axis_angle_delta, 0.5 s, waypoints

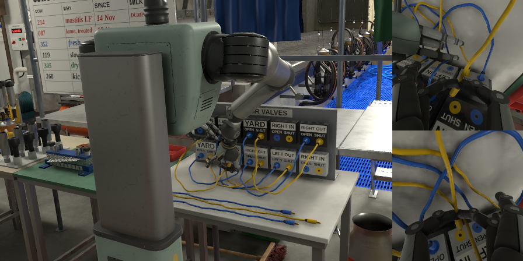R 612 100 37, 36 30 -88, 0 95 32, 0, tips 0 -11 128, 23 78 145, 0 6 131, -23 78 145. L 624 211 157, 28 -30 -91, -2 95 -32, 0, tips 0 11 129, 23 -77 146, 0 -5 132, -23 -77 146. Base. Camera -842 -633 668, 83 49 -27, 50 -87 -6

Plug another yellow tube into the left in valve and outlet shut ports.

right position: 1.7 -0.1 -0.3; rotation: -0.18 0.64 -0.75 0.7; thumb: 0.0 2.2 -1.7; index: 0.0 0.0 0.0; middle: 0.0 -3.4 -3.3; ring: 0.0 0.0 0.0
left position: 1.0 0.4 0.3; rotation: -0.01 -0.02 1.00 4.1; gripper: 0.0; thumb: 0.0 -1.3 -0.8; index: 0.0 -0.1 0.0; middle: 0.0 2.0 -1.4; ring: 0.0 0.0 0.1
base: 0.0 0.0 0.0
